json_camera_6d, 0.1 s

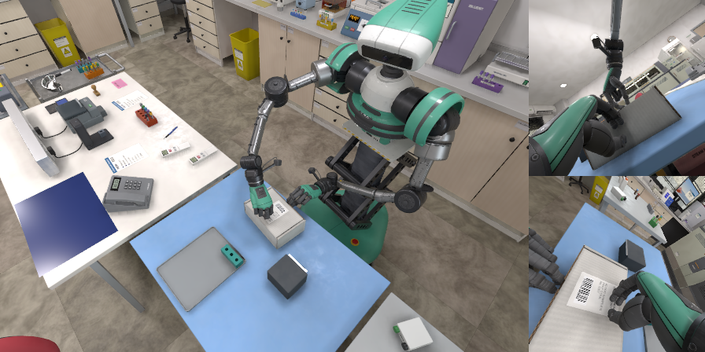R 4 141 1174, -1 62 78, 39 72 -57, 12, tips 15 33 124, 23 60 126, 6 61 126, -10 40 66, -22 39 60. L 113 120 1252, -69 72 9, 44 32 84, 17, tips 15 -30 124, 23 -62 125, 6 -62 125, -10 -41 66, -21 -39 60. Base. Camera 1070, -2 -66 -75
{"right": {"position": [0.004, 0.141, 1.174], "rotation": [0.920, -0.302, 0.251, 0.392, 0.724, -0.568], "gripper": 0.012, "thumb": [0.015, 0.033, 0.124], "index": [0.023, 0.060, 0.126], "middle": [0.006, 0.061, 0.126], "ring": [-0.010, 0.040, 0.066], "little": [-0.022, 0.039, 0.060]}, "left": {"position": [0.113, 0.120, 1.252], "rotation": [-0.577, -0.612, 0.541, 0.443, 0.322, 0.837], "gripper": 0.017, "thumb": [0.015, -0.030, 0.124], "index": [0.023, -0.062, 0.125], "middle": [0.006, -0.062, 0.125], "ring": [-0.010, -0.041, 0.066], "little": [-0.021, -0.039, 0.060]}, "base": [0.000, 0.000, 0.000]}

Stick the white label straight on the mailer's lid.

{"right": {"position": [0.018, 0.135, 1.188], "rotation": [0.917, -0.310, 0.251, 0.399, 0.729, -0.557], "gripper": 0.013, "thumb": [0.015, 0.034, 0.124], "index": [0.025, 0.063, 0.127], "middle": [0.006, 0.061, 0.126], "ring": [-0.010, 0.040, 0.066], "little": [-0.021, 0.039, 0.059]}, "left": {"position": [0.110, 0.124, 1.250], "rotation": [-0.579, -0.611, 0.541, 0.446, 0.318, 0.837], "gripper": 0.021, "thumb": [0.016, -0.030, 0.124], "index": [0.023, -0.066, 0.126], "middle": [0.006, -0.066, 0.127], "ring": [-0.010, -0.041, 0.066], "little": [-0.021, -0.039, 0.060]}, "base": [0.000, 0.000, 0.000]}
